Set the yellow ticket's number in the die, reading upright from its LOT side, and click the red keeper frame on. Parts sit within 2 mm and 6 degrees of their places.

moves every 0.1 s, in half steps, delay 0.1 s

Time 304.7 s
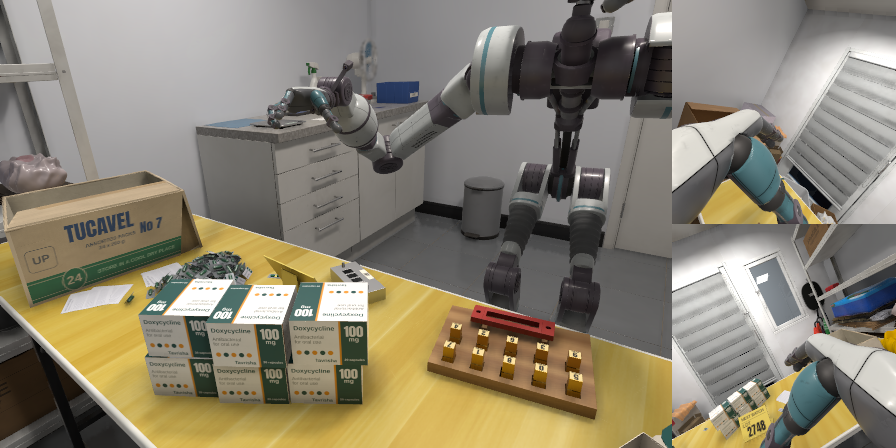C521 R482531491516545412408476470119t521486652i530630654m506630655e543582629 L602482387420545460463515592119t521514652i530370654m506370654e725515387

hold
Ri499500500m500498500
Ri497500500m500476498
Ri494500500m501446482
Ri493500499m502433454
Rm502452448
Rm502479463
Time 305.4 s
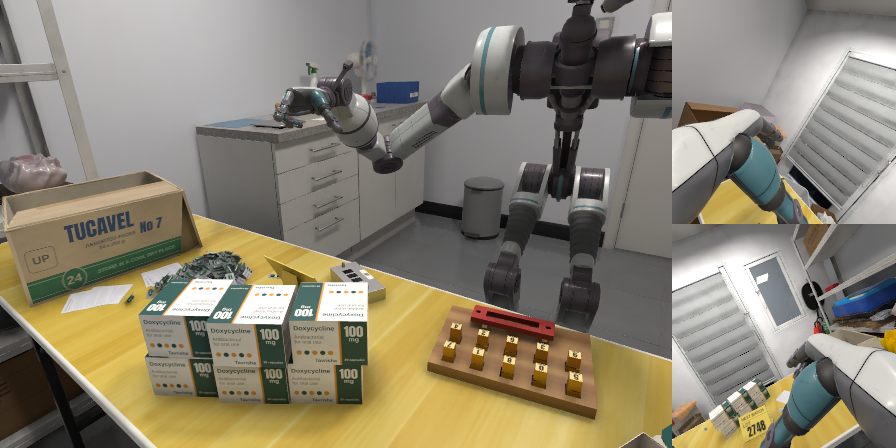C521 R482531491516545412408476470089t521486652i523627654m507565623e543582629 L602482387420545460463515592119t521514652i530370654m506370654e725515387

hold
Rm500498492
Ri499499500m500500494
R504502493t500503501i499496500
R507506481502498500500t500507501i500493500
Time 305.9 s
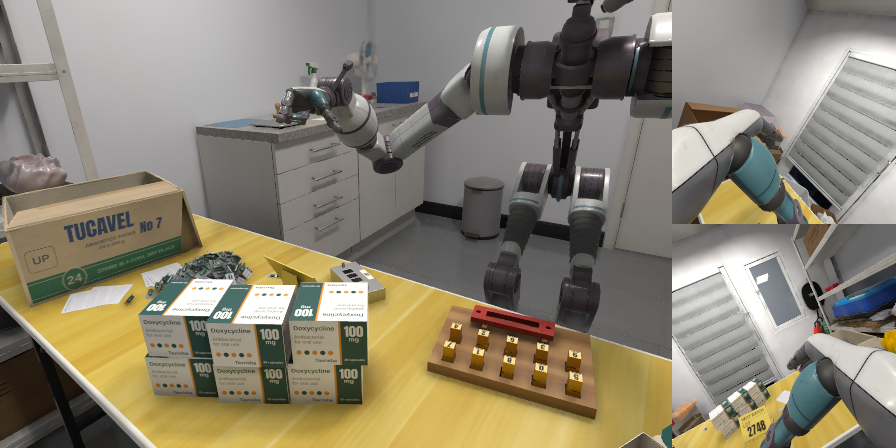C521 R482531491516545412408476470082t521486652i522623655m508554594e543582629 L602482387420545460463515592119t521514652i530370654m506370654e725515387

R516512463502494500500t500510501i500493499
R522516446504492501500t500511501i500493499
R529522427504490501500t500510500i500493499
R538524408506488501500t500510500i500492500
R542526397508486502500t500511500i500490500
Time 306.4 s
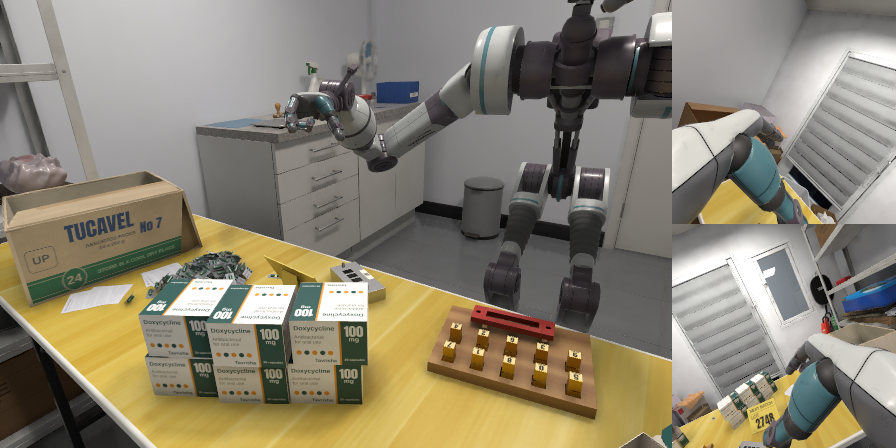C521 R487535478522547415410476464061t522501653i522610655m508555593e537579626 L602482387420545460463515592119t521514652i530370654m506370654e725515387

R545524394510486502500t500511500i500489500
R545522396512486503500t500511500i500489500
R544518400512486503500t500510500i500489500
R542514407510486501500t500510500i501489500e426434442
R537510419510488501500t500509500i501489500e435436447
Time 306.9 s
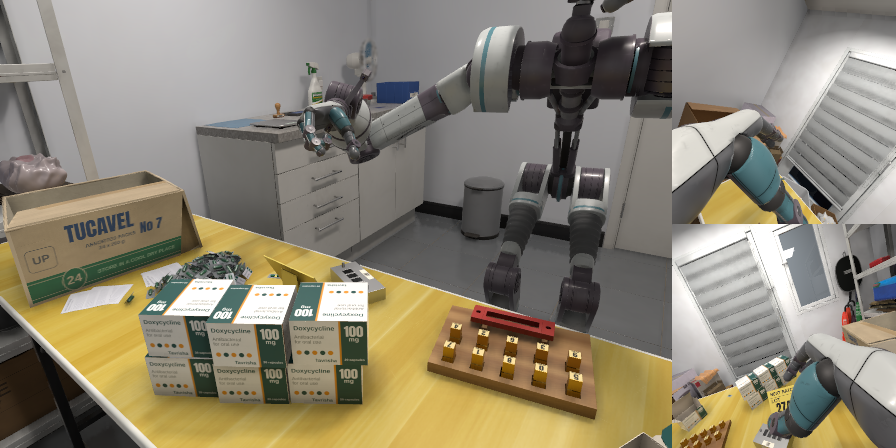C521 R499542452531556423416478451036t522517653i522594655m508555593e519568613 L602482387420545460463515592119t521514652i530370654m506370654e725515387

R535508428510488501500t500510500i501489500
R534508432510488502500t500510500i501495500e465494425
R535508428510490501500t500510500i501495500e484544399
R536508424510490501500t500501500e500578376
R540510415512486501500t501511497i502485497m500500498e505572365
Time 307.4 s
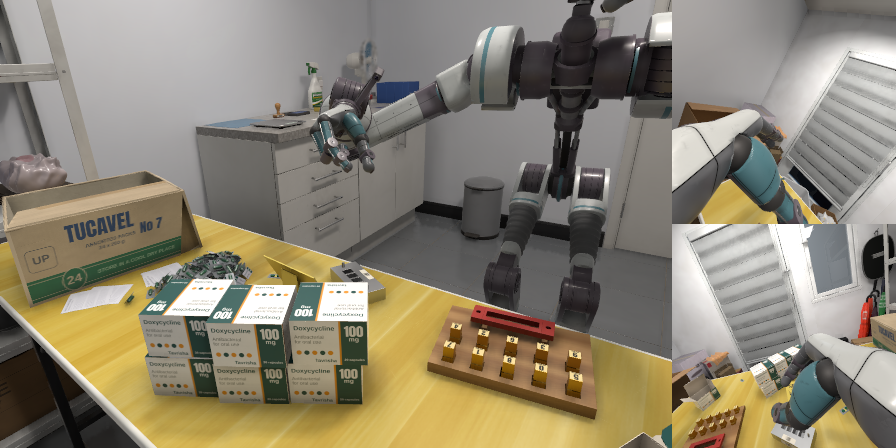C521 R508544434538563432421483441016t522532654i523582655m508555593e507562595 L602482387420545460463515592119t521514652i530370654m506370654e725515387

R546520406514484503500t500502500i500498500m500500501e501546366
R548530401516484504500t499504500m500500501
R545546402517486504500t500503500i500499500m500500501e510530377
R542554405517486504500t501515496i502485496m500500496e517530383
R544560408516486504500t500500501i499502500m500500499
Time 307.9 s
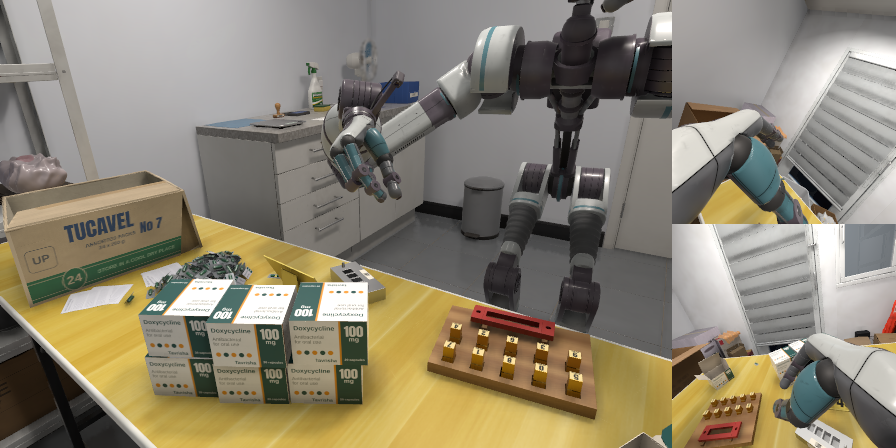C521 R519553411545572446430490429006t522538653i524575654m508555593e508574562 L602482387420545460463515592119t521514652i530370654m506370654e725515387

R542560407515486506500t499496501m500500501
R544562408517486506500
R540558413517488506500
R538554423515490506500
R530544437511492505500
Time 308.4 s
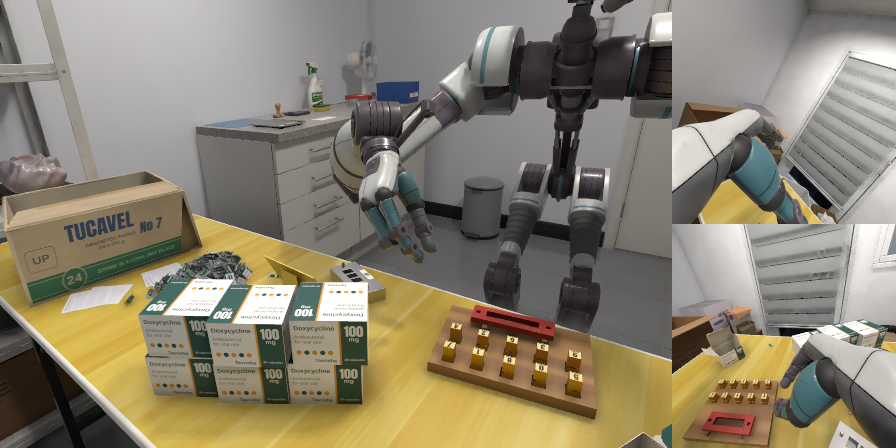C521 R530568388547580464440499420009t521537653i523579654m508555593e513577535 L602482387420545460463515592119t521514652i530370654m506370654e725515387

R522534454508494502500
R512522468506496501500
R507514481
R502506490
R503504497500500502500
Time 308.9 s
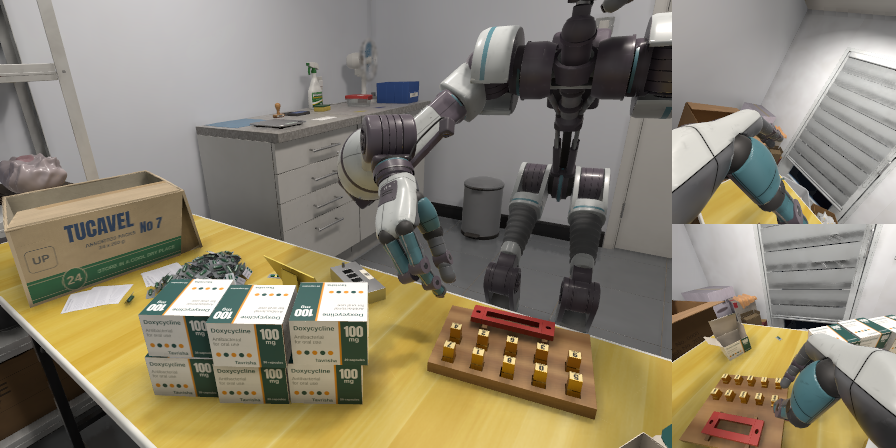C521 R534575379548583471444503417009t521537653i523579654m508555593e516577522 L602482387420545460463515592119t521514652i530370654m506370654e725515387

hold
R500500500
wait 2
R508506494
R518512484
R530522472
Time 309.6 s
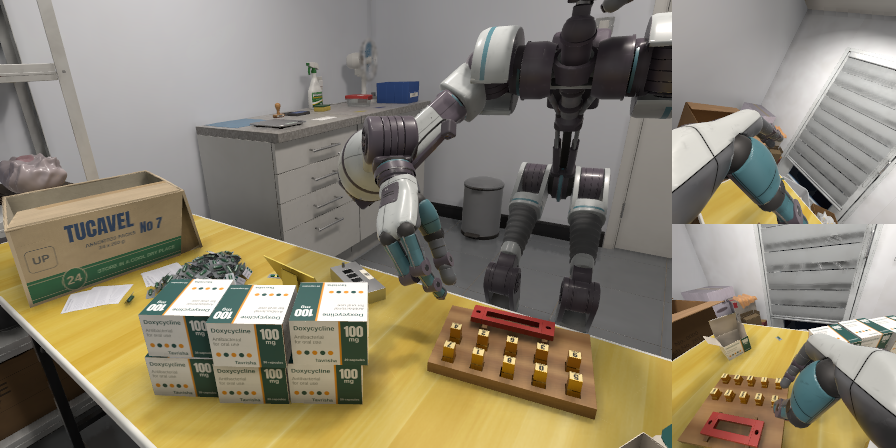C521 R535576379547583471444502417009t521537653i523579654m508555593e517577522 L602482387420545460463515592119t521514652i530370654m506370654e725515387

R535528466
R538536462
R535538466500502500500
R527538476
R516534487
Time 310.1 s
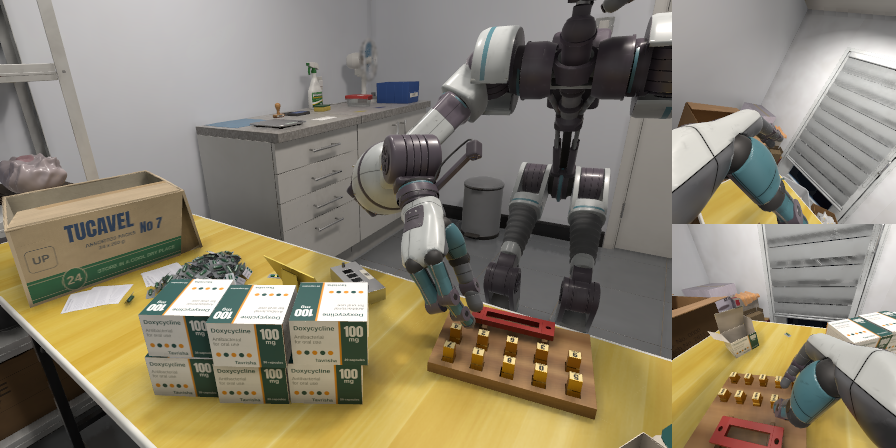C521 R543583370547583471444503417009t521537653i523579654m508555593e523581515 L602482387420545460463515592119t521514652i530370654m506370654e725515387

R507528496
R502518499e501502504
R500508498
hold
R502502500
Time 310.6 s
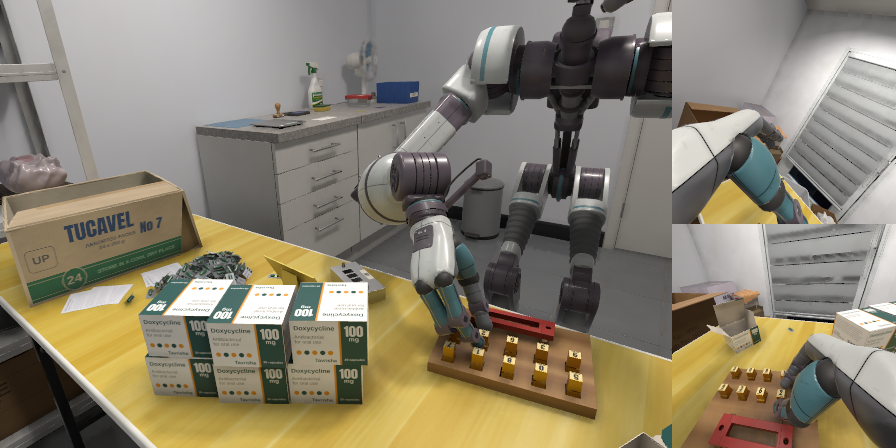C521 R545589369547583471444503417009t521537653i523579654m508555593e525583515 L602482387420545460463515592119t521514652i530370654m506370654e725515387

hold
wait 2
Rt500503500i500498500
Rt500504500i500497500
Rt500504500i500497500
Rt500504500i500496500
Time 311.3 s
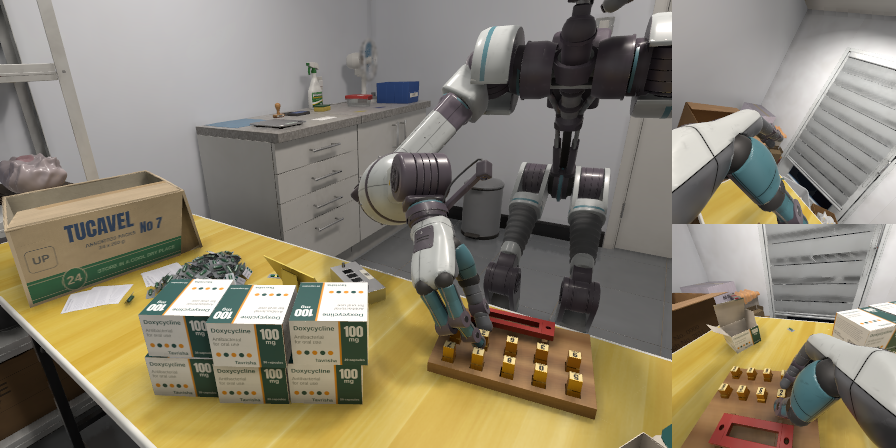C521 R546589369547583471444503417005t521540653i524577655m508555593e525583515 L602482387420545460463515592119t521514652i530370654m506370654e725515387

Rt500504500
Rt500504500i500496500
Rt501500500i500499500
Rt501503499i501496499m500500499
Rt501507498i501493498m500499496
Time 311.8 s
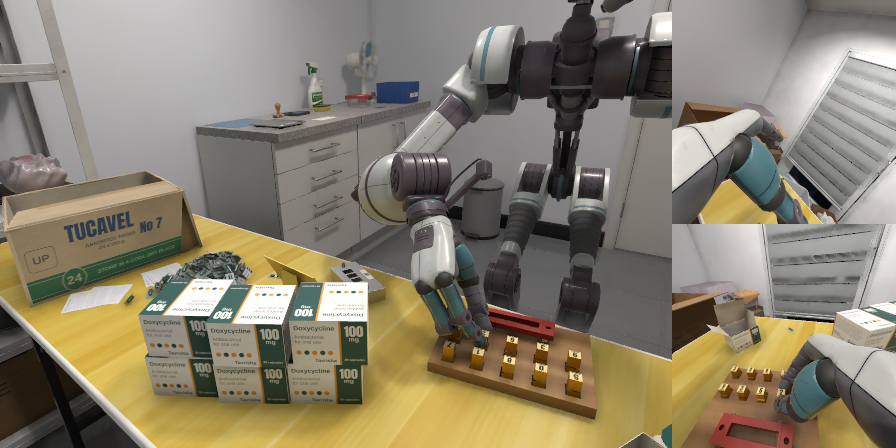C521 R546589369547583471444503417002t521542653i524574655m508555593e525583515 L602482387420545460463515592119t521514652i530370654m506370654e725515387

Rt500509497i501492497
R500494500m500500496
R500482500t500509498i501492498m500500496
R500464502t501509498m500500496
R496448507498502500500m500500496
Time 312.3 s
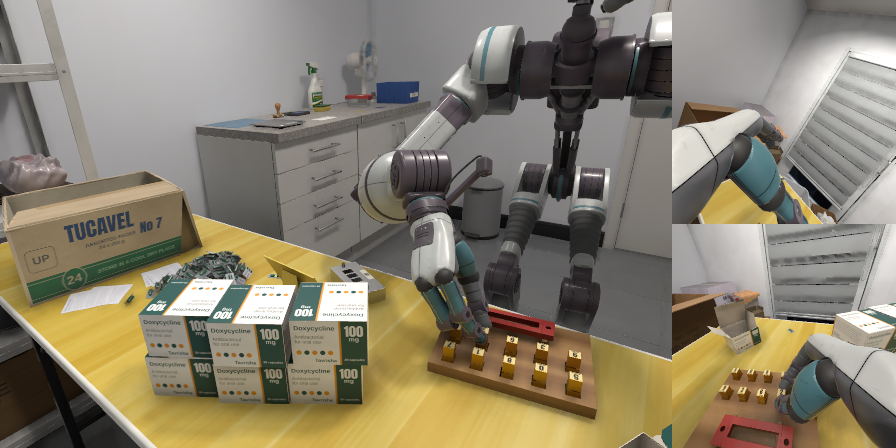C521 R546587369547583471444503417000t521544653i524573655m509554587e524582514 L602482387420545460463515592119t521514652i530370654m506370654e725515387

R479446526494510499500
R456462553488520497500m500500496
R441482572484526498500
R439496577482530498500m500500496e485532601
R442500574482530498500
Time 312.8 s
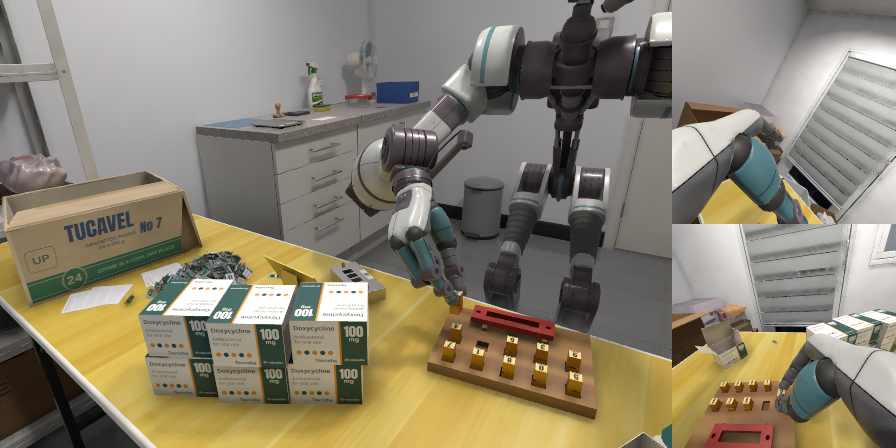C521 R537578379542580457432496426000t521544653i524573655m509554582e521584524 L602482387420545460463515592119t521514652i530370654m506370654e725515387

R445504571482532498500m500501498
R447502569482532498500
R447504569482532498500
R445504571480532499500
R445506571480532499500e531536582
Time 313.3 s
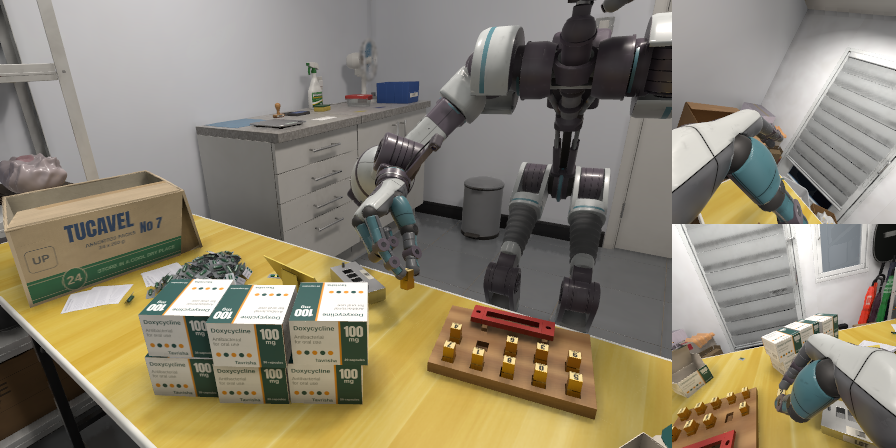C521 R522577396529570435415487449000t521544653i524573655m509555579e523593547 L602482387420545460463515592119t521514652i530370654m506370654e725515387

R445506571482530498500
R446504567486526499500
R453508556488522499500
R465510543492516500500
R477514525e513510530
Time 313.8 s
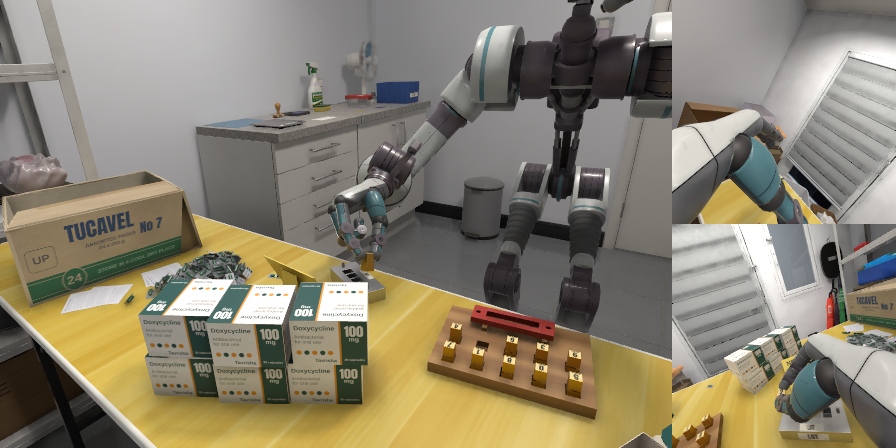C521 R509578412513560421406483471000t521544653i524573655m509555579e530600566 L602482387420545460463515592119t521514652i530370654m506370654e725515387

R488514514498504500500e504502517
R495510505
hold
hold
hold
hold
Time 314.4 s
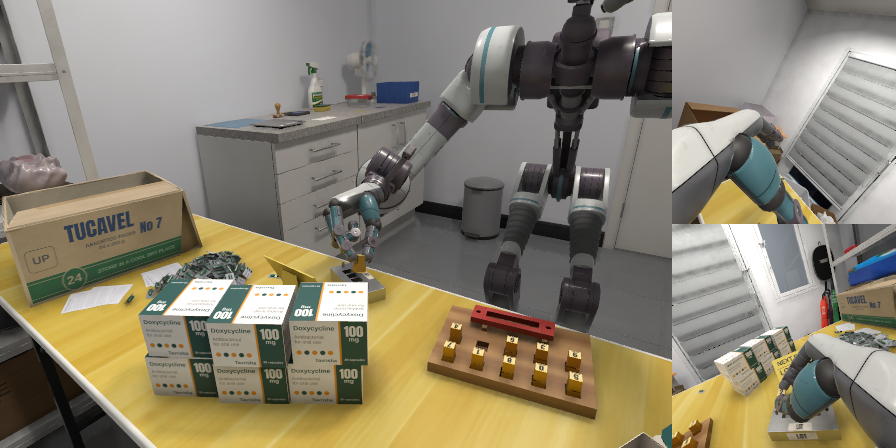C521 R507580415511559420405483474000t521544653i524573655m509555579e532602570 L602482387420545460463515592119t521514652i530370654m506370654e725515387

hold
R500516498
R501532496500498500500
R501534496
R500520500
R503508505502500500500t502508498m500501499
R502502507507500498500
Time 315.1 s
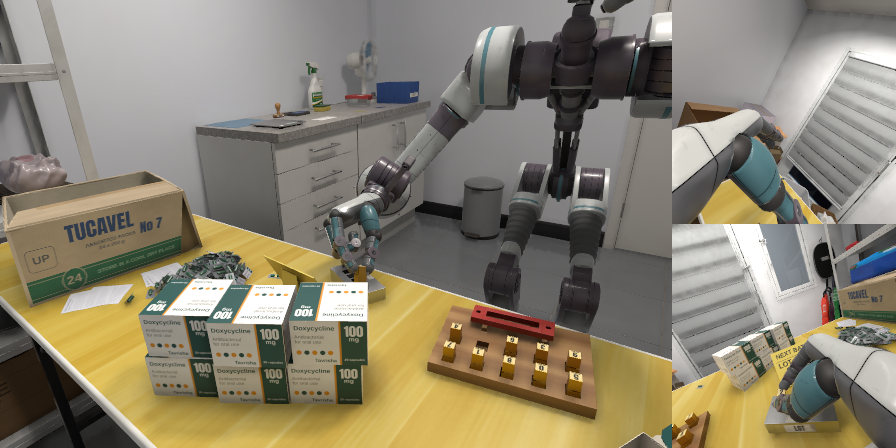C521 R507585414512559420405483473000t521544653i524573655m509555579e534603571 L602482387420545460463515592119t521514652i530370654m506370654e725515387

R502498499518500494500
R499496489531500491500
R498496485539500491500
R498498485542498490500e447452431
R499502487535498492500e459460440
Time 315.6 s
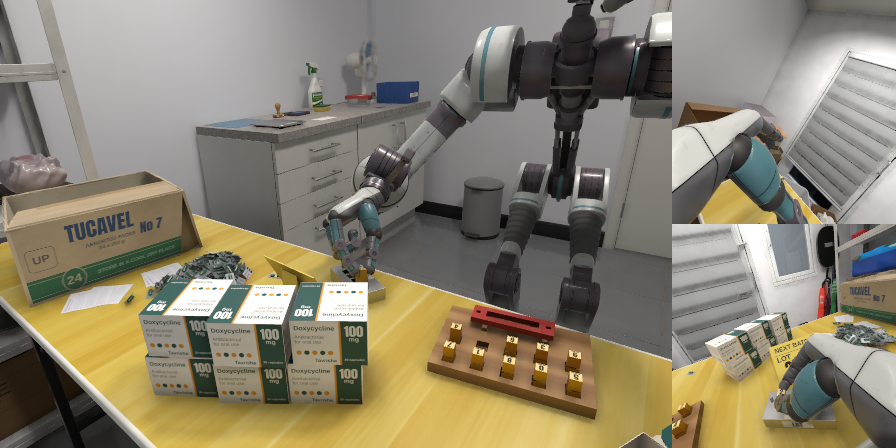C521 R507586414515572432404493471001t522544653i524573655m509556578e527598564 L602482387420545460463515592119t521514652i530370654m506370654e725515387

R499504489524500494500
R500508494513500497500
R499510496
hold
hold
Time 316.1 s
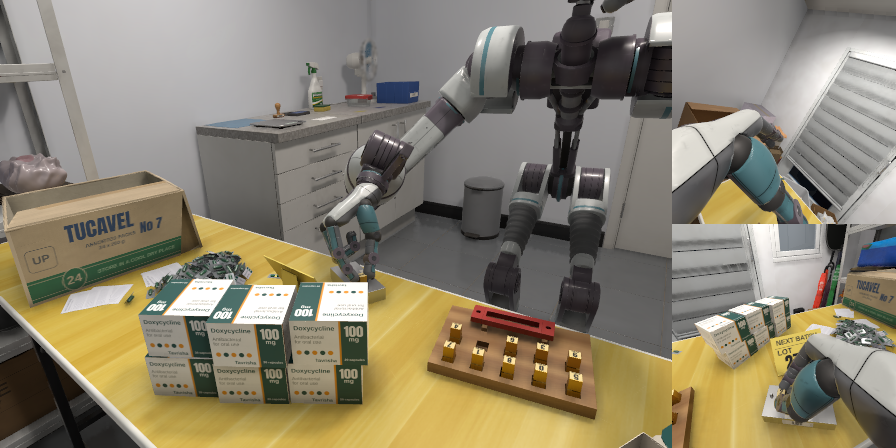C521 R507588412519582446404502471001t521544653i524573655m509556578e522593554 L602482387420545460463515592119t521514652i530370654m506370654e725515387

hold
hold
R500500498t501504499i501496499
R500502500t500501500i500499500
Rt500499500i500501500
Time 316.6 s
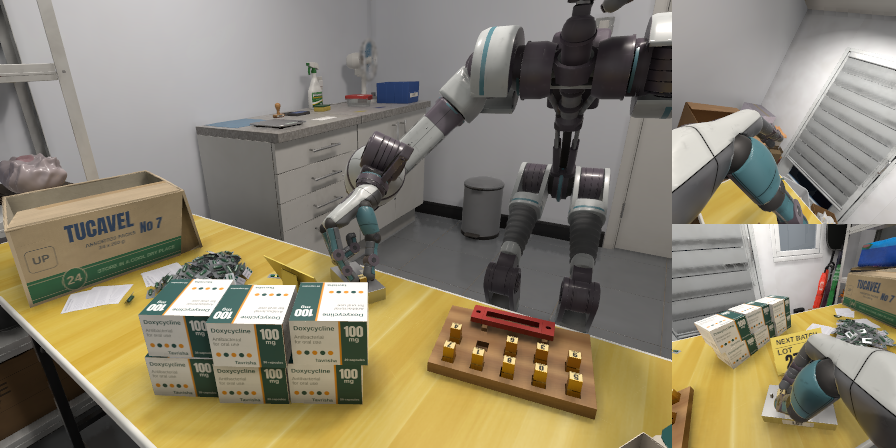C521 R507588412519582446404502470001t521543653i524573655m509556578e522593554 L602482387420545460463515592119t521514652i530370654m506370654e725515387

R500500500
R500494500t500499500i500501500
R500484500t500499500i500501500
R500466498500498500500t500495500i499505500m500500501
R504454491502492500500m500500502
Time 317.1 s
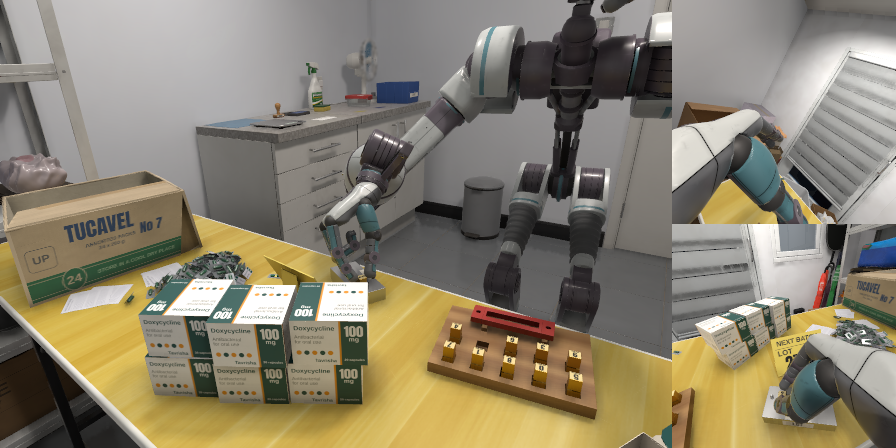C521 R507586412519582446405502470004t521541653i524575655m509556578e522593554 L602482387420545460463515592119t521514652i530370654m506370654e725515387

R520462462502482500500i499503500m500499505
R534478430500472498500m500498510
R543494412500464498500m500499506e496484433
R542500414500462500500m500498506e497480437
R539502417498462500500m500499504e501482438
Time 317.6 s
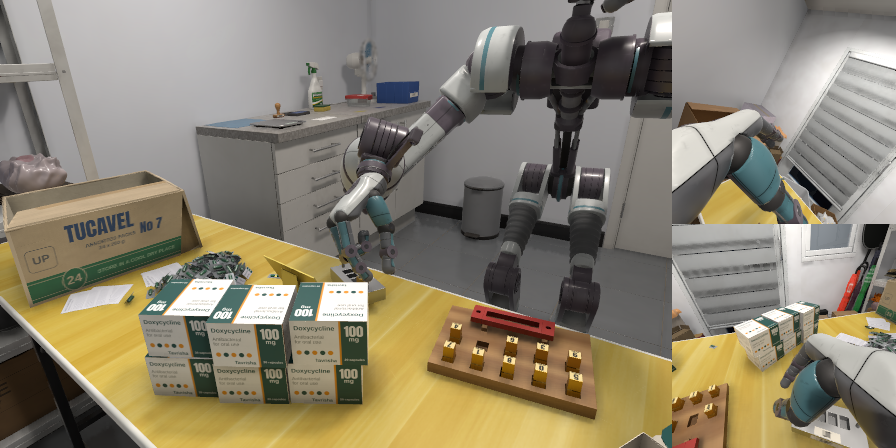C521 R514580398530583453413503451009t521537653i523580655m509554587e520588542 L602482387420545460463515592119t521514652i530370654m506370654e725515387

R538502421498462500500m500499504e504484437
R539504419498462500500e507482432
R542504416498464500500m500501502e510480426
R541504418498468500500
R538506425498472500500
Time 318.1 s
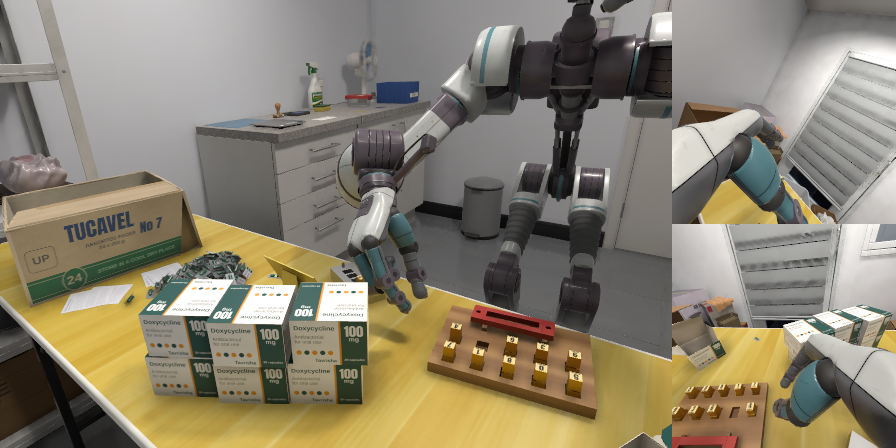C521 R524581378544583465433504425009t521537653i523579655m509554592e520583524 L602482387420545460463515592119t521514652i530370654m506370654e725515387

R529510443498480500500
R522516460498486500500
R512516478
R504512491
hold
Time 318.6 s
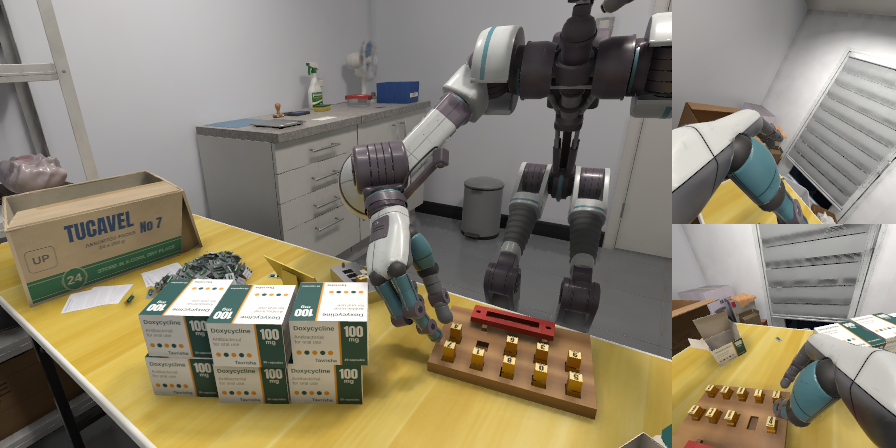C521 R530584366549582471444503417009t521537653i523579655m509554592e524580512 L602482387420545460463515592119t521514652i530370654m506370654e725515387

R500504500
hold
hold
hold
R504504493
R507510487500502500500
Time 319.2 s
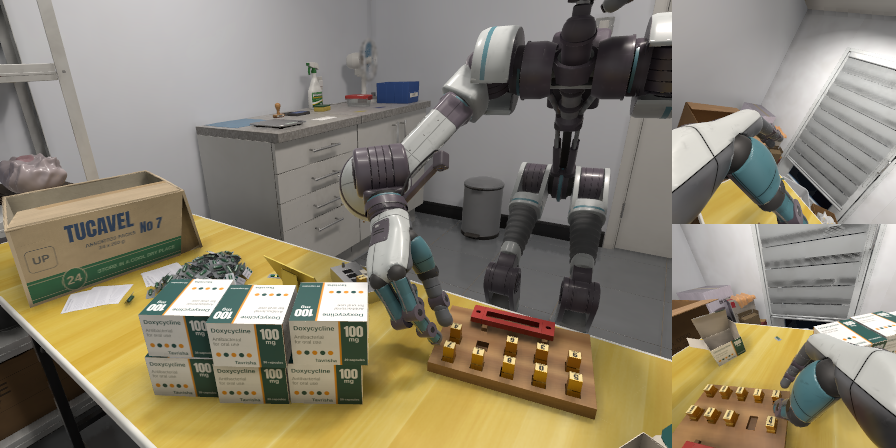C521 R530585366549582470444503417009t521537653i523579655m509554592e524581512 L602482387420545460463515592119t521514652i530370654m506370654e725515387

R510518484
R510522486
R508518492
R503512497
R500506498
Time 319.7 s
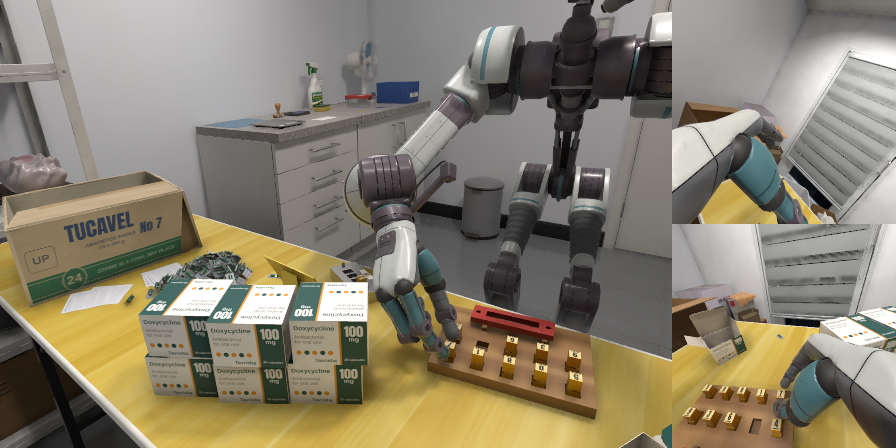C521 R532589363549582470444503417009t521537653i523579655m509554592e527582510 L602482387420545460463515592119t521514652i530370654m506370654e725515387

hold
hold
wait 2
Rt500504500i501495500
Rt500505500i501493500
Rt500505500i501493500
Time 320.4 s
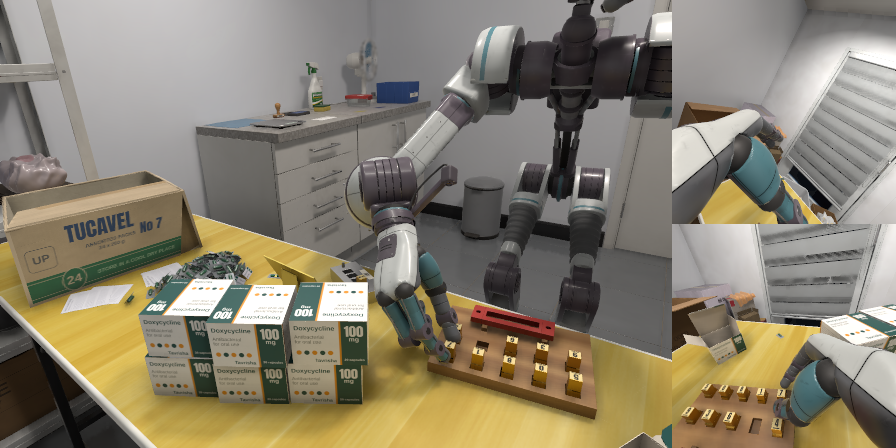C521 R532589363548582470443503418008t521538653i523578655m509554592e527582510 L602482387420545460463515592119t521514652i530370654m506370654e725515387

Rt500505500i501493500
Rt500501500i500498500
Rt500504499i500495498
Rt501507498i501492497m500500497
Rt501510496i502490496m500499496
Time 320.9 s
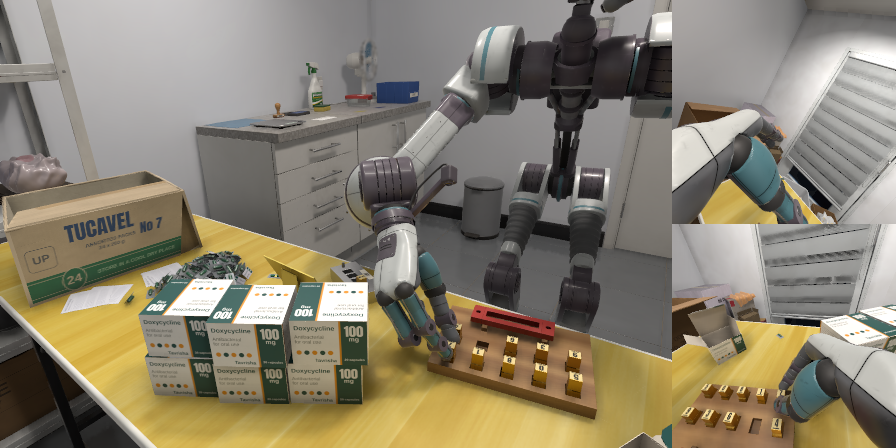C521 R532589363548582470443503418002t521541654i524572656m509554592e527582510 L602482387420545460463515592119t521514652i530370654m506370654e725515387

R502492500t501510497
R502482500t501511497i502489497m500500496
R499464504500502502500m500500496
R496448507m500500496
R486446530496508501500m500500496
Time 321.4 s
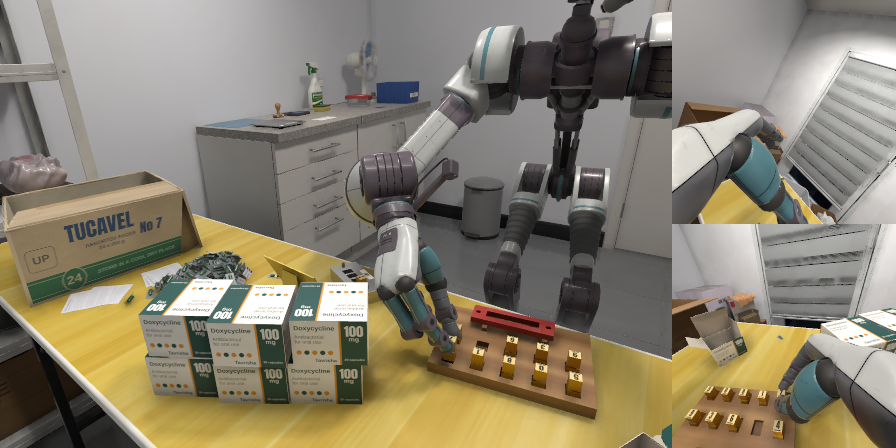C521 R533586363548582470443503418000t521542653i524572655m509554586e526582509 L602482387420545460463515592119t521514652i530370654m506370654e725515387

R470462563488518497500
R457484588484526496500t501510497m500500496e480540604
R456496594482530498500e488546614
R459500591480530497500
R462504585480532497500m500502498
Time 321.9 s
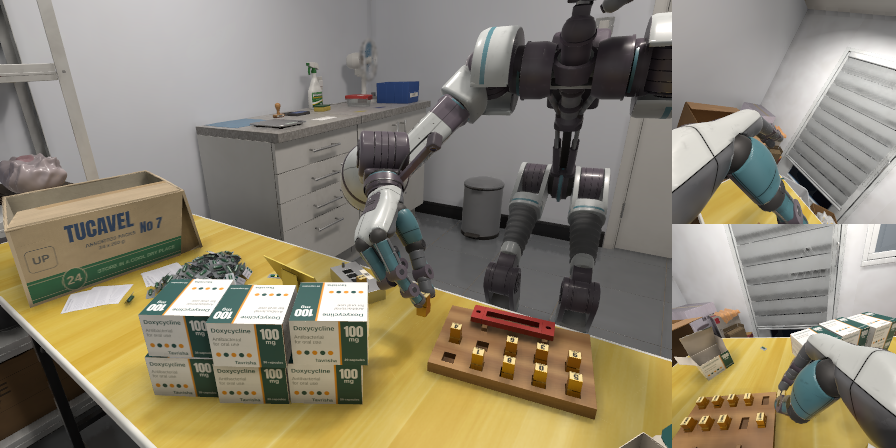C521 R525577378542578454430495429000t521542653i525571655m509554581e522586526 L602482387420545460463515592119t521514652i530370654m506370654e725515387

R462504583480532497500
R462504583482532498500
R460504585482532498500
R461504587480532497500
R462506585482530498500e544540587
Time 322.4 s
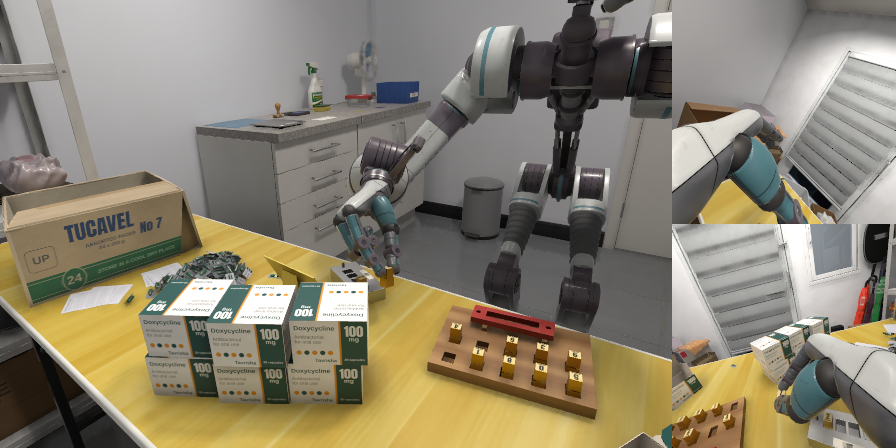C521 R515577399527568432413486452001t521542653i525571655m509556579e528599551 L602482387420545460463515592119t521514652i530370654m506370654e725515387

R463506581484526498500
R466506568488520499500
R477514550492514500500
R484514529496508501500
R492514515
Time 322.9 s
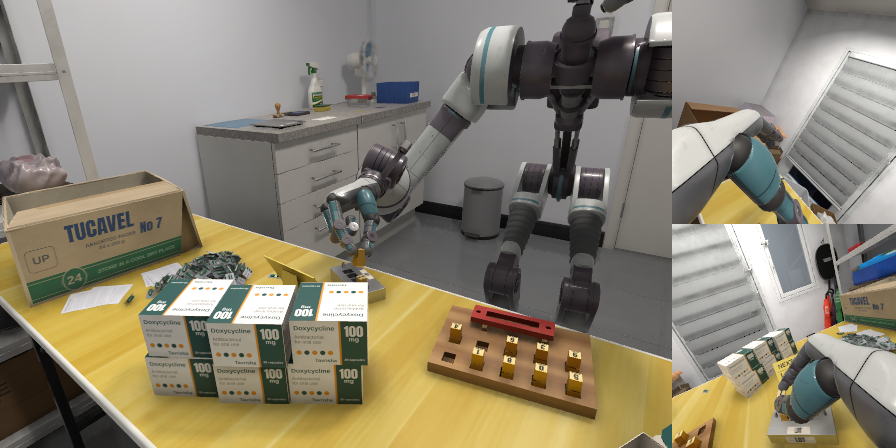C521 R506578417513558419406483472001t521542653i525571655m509556579e538607569 L602482387420545460463515592119t521514652i530370654m506370654e725515387

R497510505
hold
hold
Rt502510498i501490497
hold
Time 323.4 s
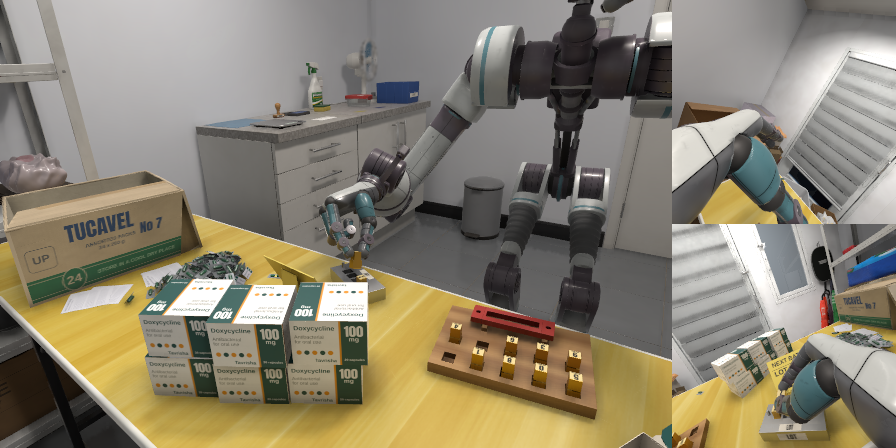C521 R505580418512557419405482473001t521542653i525571655m509556579e540608571 L602482387420545460463515592119t521514652i530370654m506370654e725515387

hold
R500516500
R502532499499500498500
R502534499
R500522500
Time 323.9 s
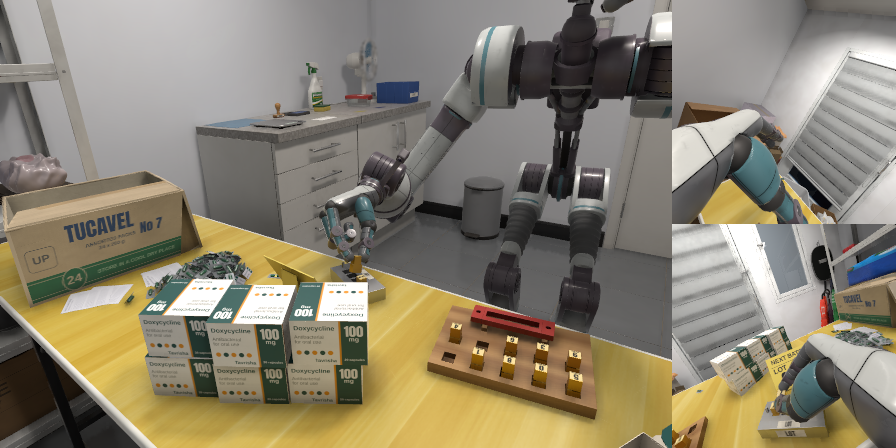C521 R505583418512557419405483473001t521542654i524572655m509556579e542609572 L602482387420545460463515592119t521514652i530370654m506370654e725515387

R501508504502500500500
R502502507507500498500e482488506
R500496500520498495500e458474485
R498496491531498491500
R498496485539500491500
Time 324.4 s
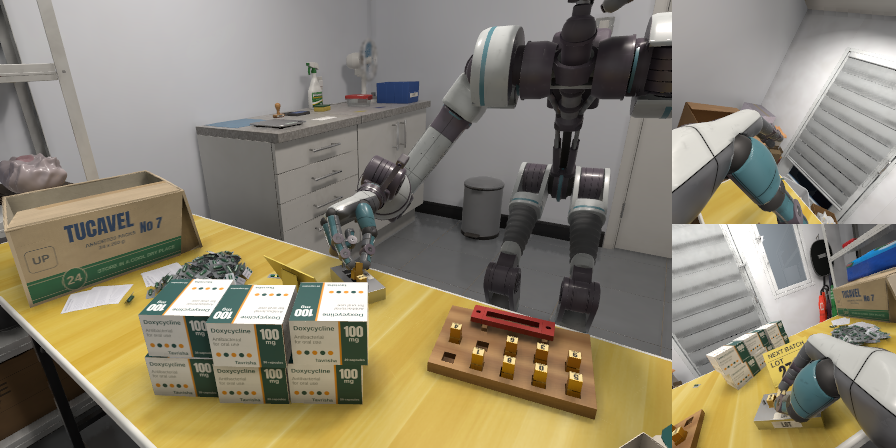C521 R506586419514561422405486472001t521542654i524572656m509556579e540607572 L602482387420545460463515592119t521514652i530370654m506370654e725515387

R498498485542500490500
R499500487535498492500e451460440
R499506489524498494500e468470457
R500510494513500497500
R501510496
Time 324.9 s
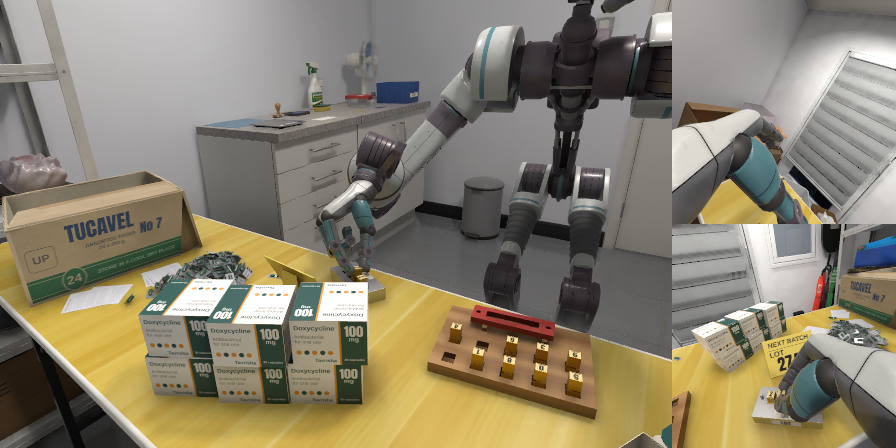C521 R505587417519580443404502470001t521543654i524572656m509556579e528598558 L602482387420545460463515592119t521514652i530370654m506370654e725515387

hold
R500502498
hold
hold
R502500500t502508498i501492498
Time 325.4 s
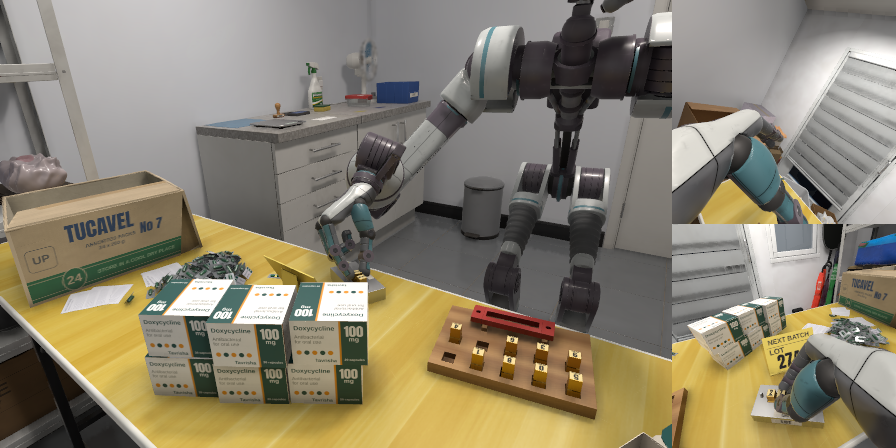C521 R505588416519581444404503471001t521543654i524572656m509556579e527598557 L602482387420545460463515592119t521514652i530370654m506370654e725515387

R502502500t501503499i501497499
Rt500499500i500500499
Ri500500499
R500494500t500499500i500501500
R500484500t500498500
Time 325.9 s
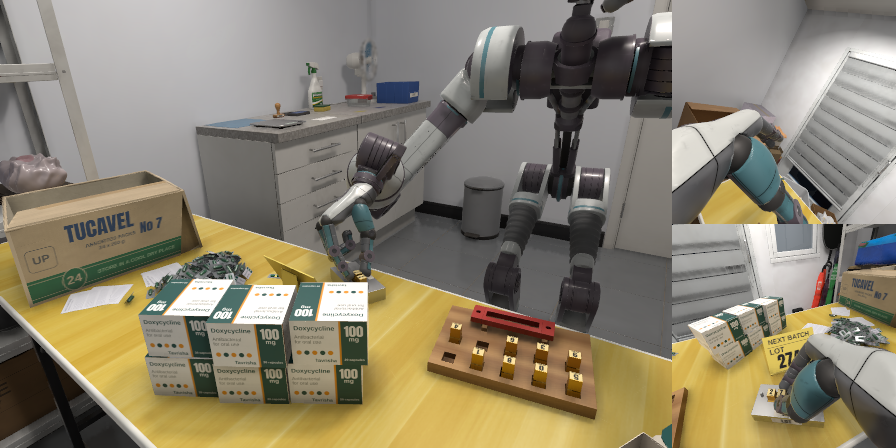C521 R505588416519581444404503471003t521542654i524574655m509556579e528598557 L602482387420545460463515592119t521514652i530370654m506370654e725515387

R500466498502496500500t500496500i500502500
R506454493502492500500t500494500i499506500m500499503
R525460467502482500500t500496500m500497505
R545478437502472500500t500499500i499504500m500499509
R555492421502466500500m500500505e493484438
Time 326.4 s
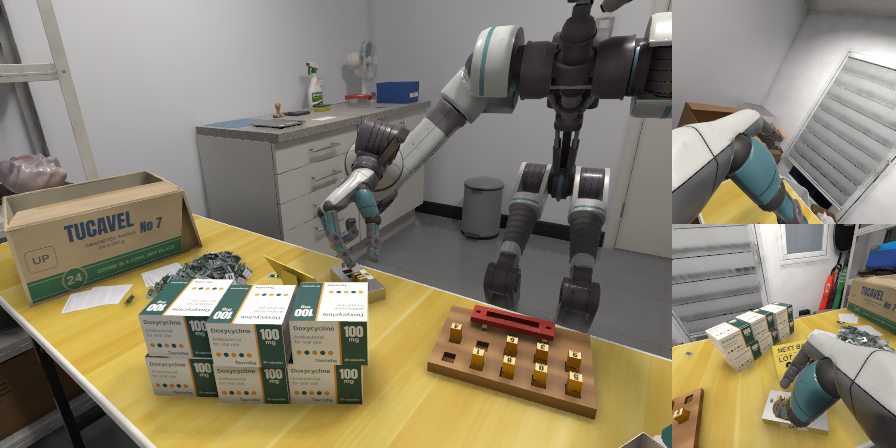C521 R509580412524581447407503462010t521536654i523580656m509554583e525595552 L602482387420545460463515592119t521514652i530370654m506370654e725515387

R554498423500464502500i500499499m500500503e491482444
R551502428500462502500m500500503e495484447
R551502430500462500500
R551500428500462500500m500500503
R554502427500464500500m500500503
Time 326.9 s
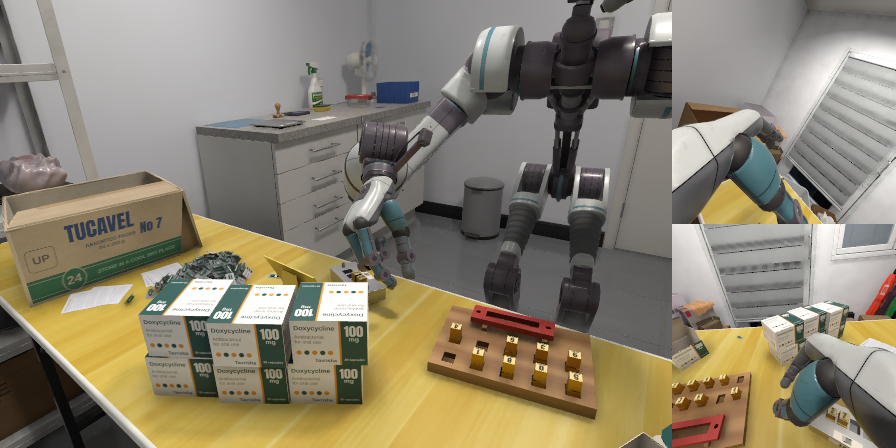C521 R522580393538583459424503435009t521537654i523579655m509554589e523591536 L602482387420545460463515592119t521514652i530370654m506370654e725515387

R551504428500466502500
R548506434500472502500m500501502
R536510447500480500500
R525514465500488500500
R513514483500494500500
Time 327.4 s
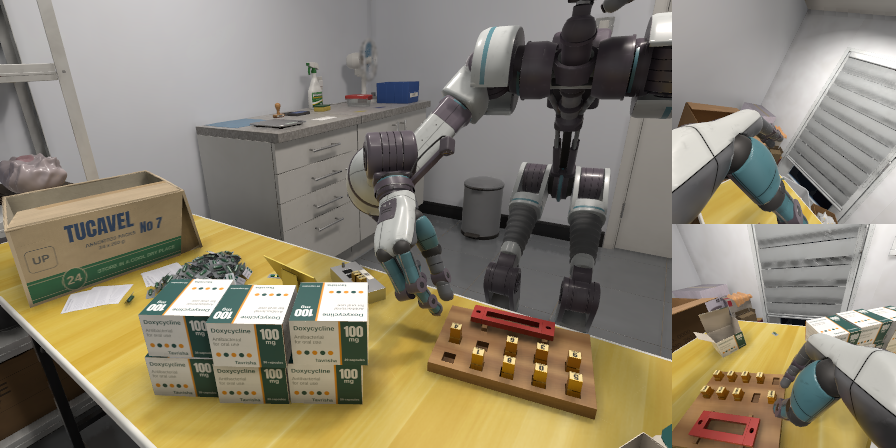C521 R534582378547583470442503419009t521537654i523579655m509554592e526587520 L602482387420545460463515592119t521514652i530370654m506370654e725515387

R506512493
R500506498
hold
hold
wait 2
R502506492
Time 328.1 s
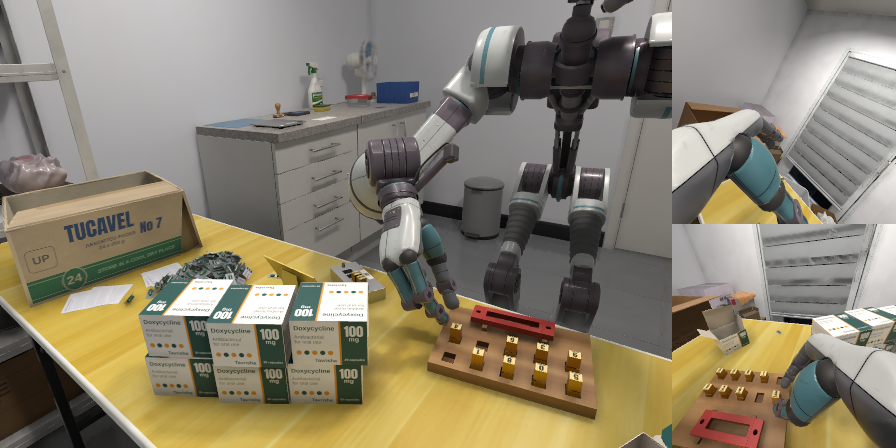C521 R535584376547583471444503418010t521537654i523579655m509554592e527587518 L602482387420545460463515592119t521514652i530370654m506370654e725515387

R506512485
R510520484
R511522488
R508520492
R505512495
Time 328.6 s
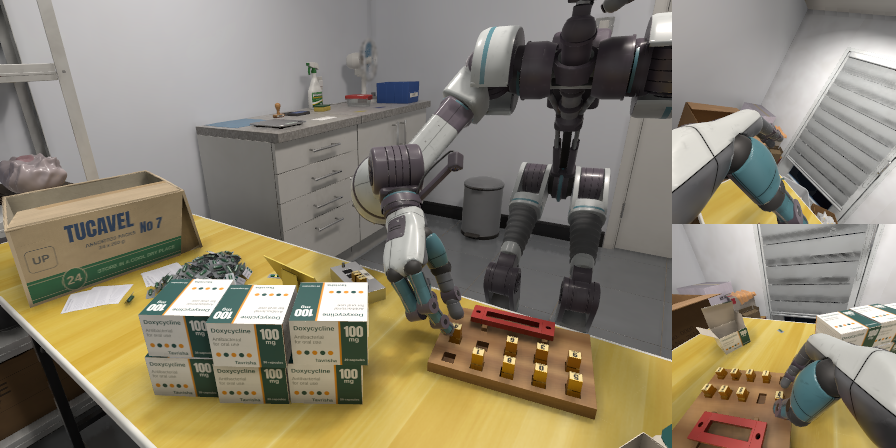C521 R537588374547583471444503418010t521537654i523579655m509554592e529588517 L602482387420545460463515592119t521514652i530370654m506370654e725515387

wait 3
R500500500
hold
hold
Rt500505499i500498500
Rt500506499i500496500
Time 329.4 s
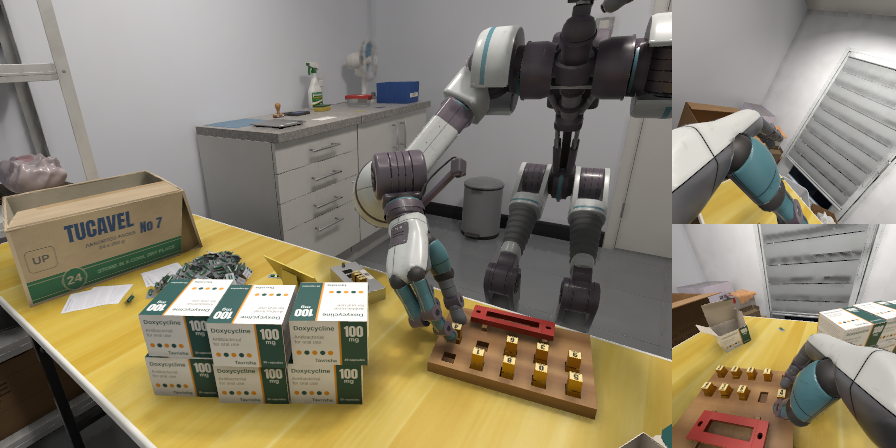C521 R538589373547583471443503418009t521537654i523579655m509554592e529589517 L602482387420545460463515592119t521514652i530370654m506370654e725515387

Rt500506500
Rt500504500i500496500
Rt500503500i500496500
Rt500499500i500498500
Rt500503499i500498499
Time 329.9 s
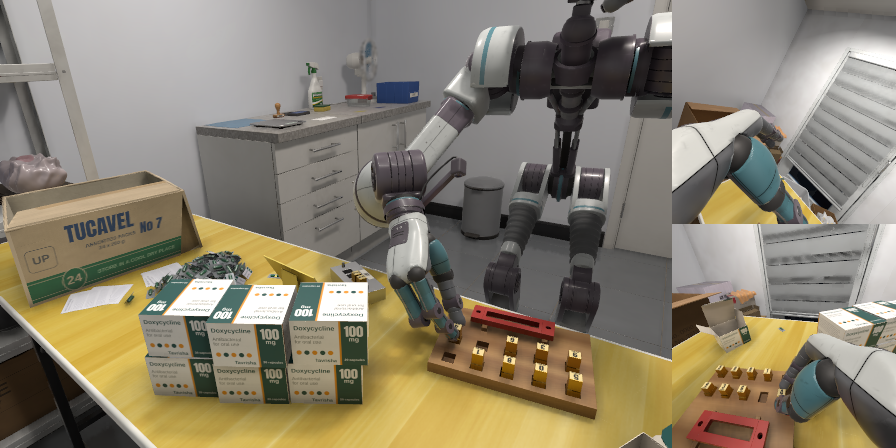C521 R538589373547583471443503418001t521542653i524574655m509554592e529589517 L602482387420545460463515592119t521514652i530370654m506370654e725515387

Rt501507498i501495498m500500497
Rt501511497i501492497m500499496
hold
R500494500m500500496
R500482500t501508498m500500496
